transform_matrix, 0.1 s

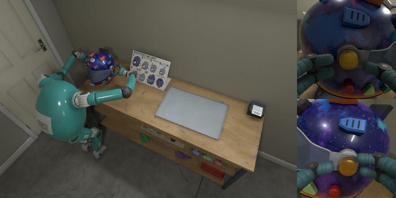R 554 -138 1003, 3 100 1, 97 -3 25, 35, tips 0 -27 129, 12 22 130, -12 27 130. L 559 151 990, -3 -100 -1, -99 3 11, 42, tips 0 33 131, 12 -27 130, -12 -26 130. Base. Camera -425 -1150 2211, 52 33 -79, 49 -87 -5
right matrix: -0.252 0.967 0.030 0.554 0.002 -0.031 1.000 -0.138 0.968 0.252 0.006 1.003; gripper: 0.035; thumb: 0.000 -0.027 0.129; index: 0.012 0.022 0.130; middle: -0.012 0.027 0.130
left matrix: 0.110 -0.994 -0.028 0.559 -0.018 0.026 -0.999 0.151 0.994 0.110 -0.015 0.990; gripper: 0.042; thumb: 0.000 0.033 0.131; index: 0.012 -0.027 0.130; middle: -0.012 -0.026 0.130
base: 0.000 0.000 0.000

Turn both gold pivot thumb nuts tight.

right matrix: -0.454 0.891 0.012 0.554 0.004 -0.012 1.000 -0.140 0.891 0.454 0.002 1.000; gripper: 0.038; thumb: 0.000 -0.029 0.129; index: 0.012 0.026 0.130; middle: -0.012 0.026 0.130
left matrix: 0.386 -0.922 -0.023 0.555 -0.019 0.017 -1.000 0.152 0.922 0.386 -0.011 0.993; gripper: 0.039; thumb: 0.000 0.029 0.129; index: 0.012 -0.026 0.131; middle: -0.012 -0.027 0.130
